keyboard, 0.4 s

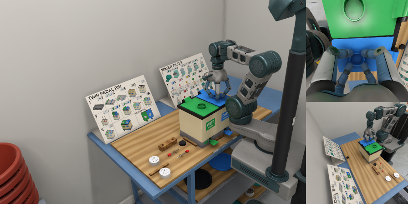R 286 681 1274, 1 100 0, 17 0 99, 39, tips 0 -29 157, 29 0 157, 0 29 157, -29 0 157. Base. Camera 926, -5 48 88, 100 10 0

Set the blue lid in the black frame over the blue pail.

> f4 z2 thumb 0 -13 4 index 19 0 7 middle 0 17 7 ring -18 0 7
